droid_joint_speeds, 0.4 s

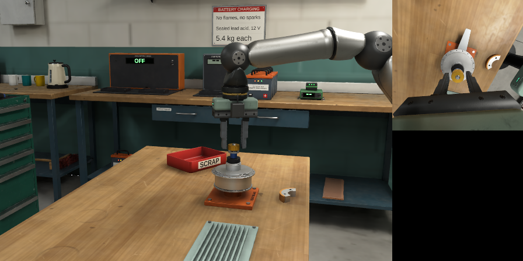R joints 20 32 44 75 -22 82 -89, 600 72 152, 0 0 -100, -93 -37 0, 40. Torso joints 394. Camera 418 1104 406, 26 -94 -21, -96 -27 0

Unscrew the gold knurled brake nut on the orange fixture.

[-0.29, -0.11, -0.49, 0.00, 0.27, -0.06, 2.03, 0.63, 0.000]
